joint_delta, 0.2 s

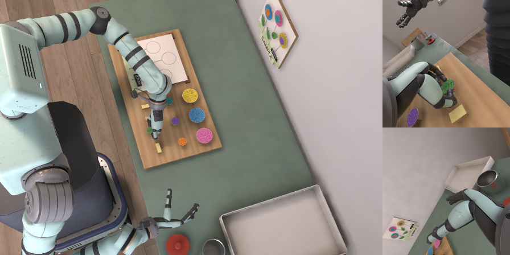R joints -27 25 16 137 56 -33 105, 370 -328 201, 73 68 5, 64 -67 -38, 81, tips 13 -10 103, 18 89 104, 3 90 105. L joints 67 32 -81 85 119 -56 -24, 385 -20 26, -22 3 -97, 9 100 0, 13, tips 14 -21 90, 14 -56 92, 5 -37 58. Torso joints 279. Base. Camera 181 -541 1465, 22 31 -92, 92 -39 9

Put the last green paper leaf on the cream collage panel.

R500500500500500499500500 L501500500501500500501497t500499500i501503499m500500499 B500500500
